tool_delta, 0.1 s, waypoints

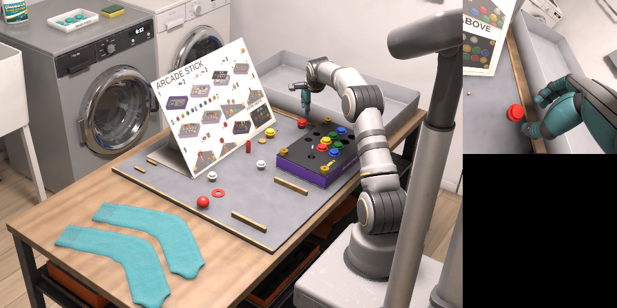R 249 933 1669, 0 100 -1, -1 1 100, 37, tips 12 15 105, 18 64 106, 3 64 106. Base. Camera 1023, 0 55 83, 100 -1 0

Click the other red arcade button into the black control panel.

R507514505499500500500t500500500i500500500m500500500 B501500500
